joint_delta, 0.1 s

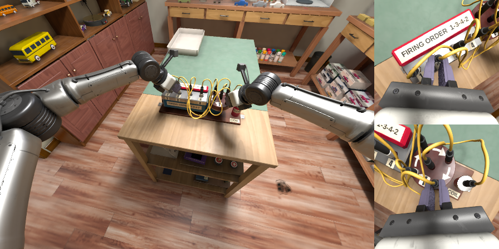R joints 100 27 -103 83 85 -48 26, 688 -76 136, 51 35 -79, 57 -82 0, 12. L joints 96 36 -94 80 93 -52 5, 702 161 155, 48 -40 -78, -63 -78 2, 12. Torso joints 271. Camera 234 15 533, 59 12 -80, 20 -98 0

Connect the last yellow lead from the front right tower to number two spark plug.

R490499491508495493507488 L489502491509493495508488 T499
